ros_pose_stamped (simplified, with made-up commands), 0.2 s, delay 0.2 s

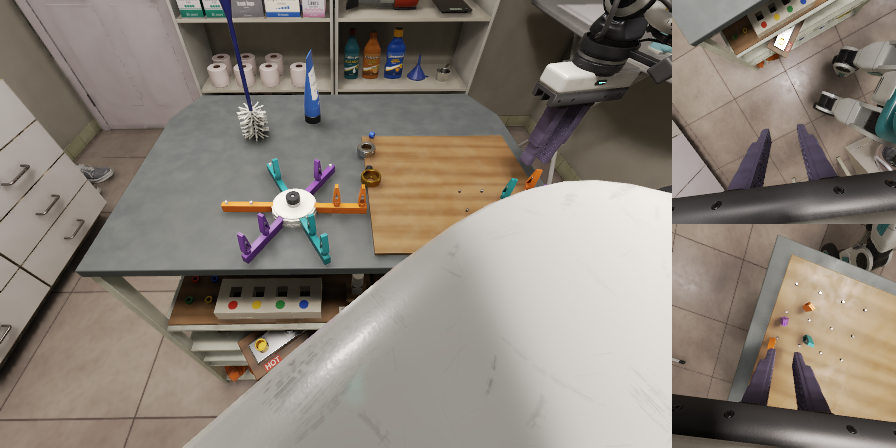R 212 -649 94, 0 1 -100, 51 86 1, 27. L 359 180 177, 0 0 -100, -88 -48 0, 40. Base. Head -42 50. Camera 127 -52 450, 47 -43 -77, -67 -74 0
right_pose: {position: {x: 0.2123, y: -0.6489, z: 0.0936}, orientation: {x: 0.262, y: 0.965, z: 0.004, w: 0.001}}
right_gripper: {position: 0.0266}
left_pose: {position: {x: 0.3591, y: 0.1799, z: 0.1774}, orientation: {x: 0.861, y: -0.509, z: 0.000, w: 0.002}}
left_gripper: {position: 0.0401}
base: {forward: 0.0000, left: 0.0000, turn_left: 0.000}
head: {pan: -0.737, tilt: 0.878}

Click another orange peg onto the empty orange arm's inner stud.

right_pose: {position: {x: 0.1976, y: -0.6649, z: 0.0539}, orientation: {x: 0.269, y: 0.963, z: -0.001, w: -0.002}}
left_pose: {position: {x: 0.3593, y: 0.1800, z: 0.1773}, orientation: {x: 0.861, y: -0.509, z: -0.001, w: 0.002}}
base: {forward: -0.0002, left: 0.0000, turn_left: 0.000}
head: {pan: -0.735, tilt: 0.878}
